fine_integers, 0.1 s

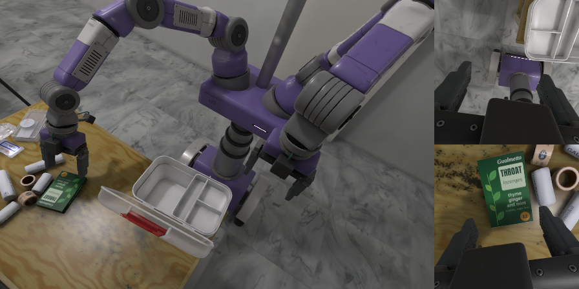R 636 -312 77, 32 11 -94, 32 -95 0, 87. L 461 189 297, 0 0 -100, 0 -100 0, 94. Camera 776 149 695, -62 -20 -76, -50 84 20
63560,-31240,7687,-30014,-4963,-5245,8700,46068,18905,29723,31392,-12,11,9400

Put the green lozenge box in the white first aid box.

63959,-31122,6988,-30016,-4960,-5251,8700,46069,18898,29710,31393,-13,9,9400
